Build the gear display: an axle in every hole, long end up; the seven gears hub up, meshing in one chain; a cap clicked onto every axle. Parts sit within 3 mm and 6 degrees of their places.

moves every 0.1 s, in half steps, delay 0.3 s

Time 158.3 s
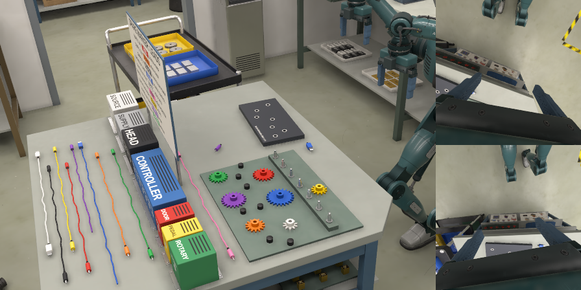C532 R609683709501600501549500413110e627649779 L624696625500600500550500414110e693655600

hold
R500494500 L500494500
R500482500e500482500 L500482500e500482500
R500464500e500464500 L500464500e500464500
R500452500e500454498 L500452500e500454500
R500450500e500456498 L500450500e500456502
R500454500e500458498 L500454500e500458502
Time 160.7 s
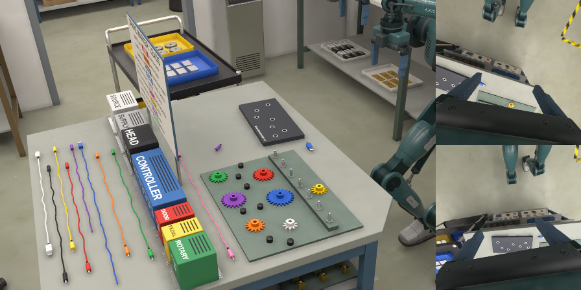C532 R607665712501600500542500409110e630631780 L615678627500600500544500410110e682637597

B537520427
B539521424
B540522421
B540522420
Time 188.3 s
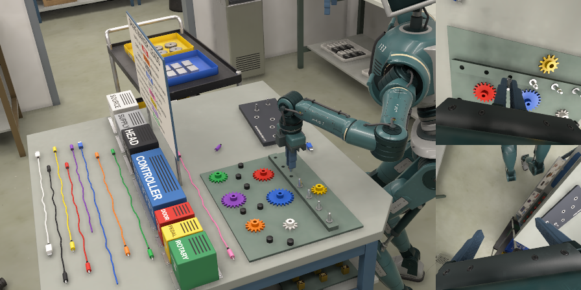C532 R595665747501600500461500408110e661631775 L536734588500600501532501405009e595690541

L479494604
L479500604
L479500604
L479500604e435452571
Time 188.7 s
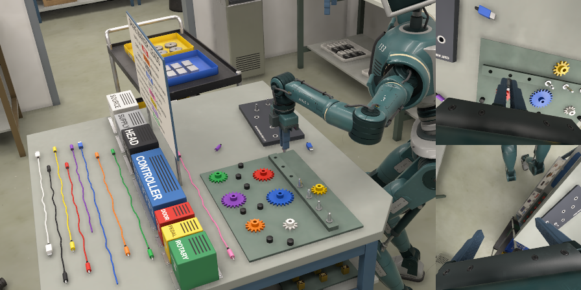C532 R595665747501600500461500408110e661631775 L533727606500600499532499405009e581680547

L479500604
L479500604
L479502604
L479500604
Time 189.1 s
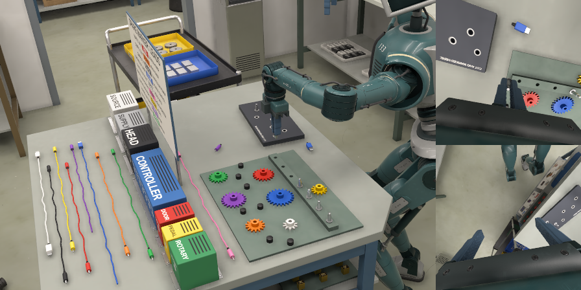C532 R595666747501600500461500408110e661631775 L528727629500600499532499405009e566669562

L479500604e460482595
L478500606e466486599
L477500603e471494600
L479502604e480498600
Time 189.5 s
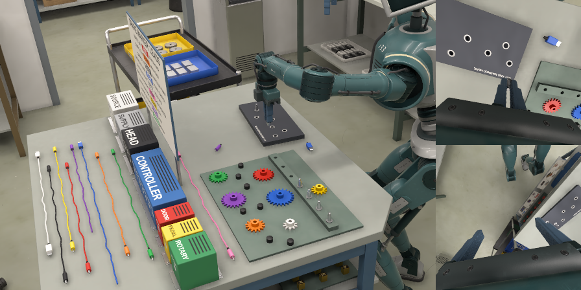C532 R595665747501600500461500408110e661631775 L523727652500600499532499405009e554664581

L479504602
L481514588
L483528570
L487534544
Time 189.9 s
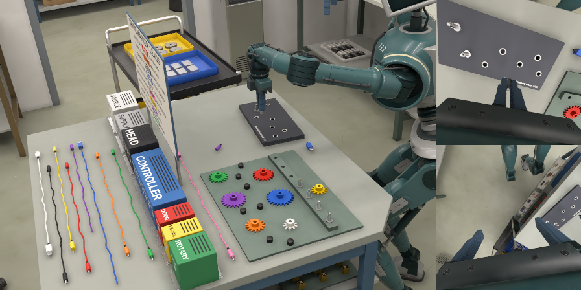C532 R595666747501600500461500408110e661631775 L519728674500600499532499405009e547662604

L494534525
L498526510
L498518501
hold
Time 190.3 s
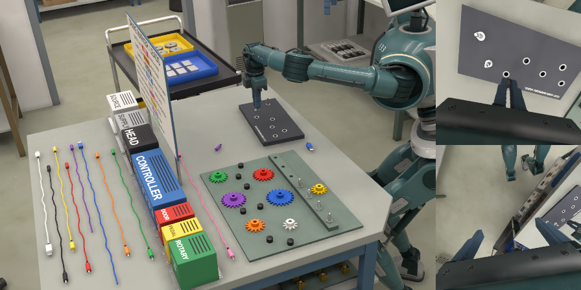C532 R595665748501600500461500408110e661631775 L516734688500600500532500405009e546666620

hold
hold
hold
hold
